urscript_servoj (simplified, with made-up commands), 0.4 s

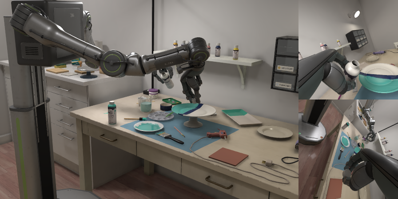R joints 63 12 45 52 -105 -116, 792 -120 309, 31 13 -94, -63 77 -10, 20, tips 18 36 147, 28 74 149, 8 75 149, -12 51 67, -26 50 61. L joints -16 48 124 1 -38 64, 535 497 259, 59 -9 -80, -78 -32 -54, 40, tips 19 -24 148, 28 -81 149, 8 -83 149, -12 -51 66, -26 -50 60. Torso joints 856. Camera 946 -1460 682, -25 93 -27, 97 26 0
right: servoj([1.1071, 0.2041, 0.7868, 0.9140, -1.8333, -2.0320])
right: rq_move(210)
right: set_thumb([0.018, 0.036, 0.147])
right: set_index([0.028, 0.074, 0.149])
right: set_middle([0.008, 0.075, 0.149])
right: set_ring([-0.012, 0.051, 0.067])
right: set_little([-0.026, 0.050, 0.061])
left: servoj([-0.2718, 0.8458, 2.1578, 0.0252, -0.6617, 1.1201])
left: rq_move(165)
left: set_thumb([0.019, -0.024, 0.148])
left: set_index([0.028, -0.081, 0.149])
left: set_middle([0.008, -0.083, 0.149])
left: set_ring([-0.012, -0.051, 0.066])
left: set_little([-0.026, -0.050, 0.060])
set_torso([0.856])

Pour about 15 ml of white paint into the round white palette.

right: servoj([1.1085, 0.2038, 0.7832, 0.9129, -1.8317, -2.0341])
right: rq_move(244)
right: set_thumb([0.022, 0.075, 0.131])
right: set_index([0.025, 0.054, 0.142])
right: set_middle([0.007, 0.056, 0.139])
right: set_ring([-0.013, 0.051, 0.067])
right: set_little([-0.025, 0.050, 0.060])
left: servoj([-0.3293, 0.6308, 1.8960, -0.4967, -0.3676, 1.2158])
left: rq_move(199)
left: set_thumb([0.023, -0.071, 0.132])
left: set_index([0.025, -0.058, 0.142])
left: set_middle([0.007, -0.059, 0.140])
left: set_ring([-0.012, -0.052, 0.066])
left: set_little([-0.025, -0.049, 0.061])
